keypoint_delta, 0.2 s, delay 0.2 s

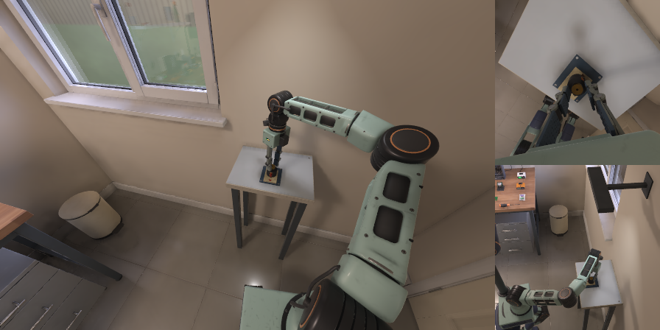R 115 508 552, 1 100 -1, 76 0 65, 37. Base. Camera 584, 0 68 73, 100 0 0

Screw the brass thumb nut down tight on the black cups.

R500500500546500480457502520 B500500500
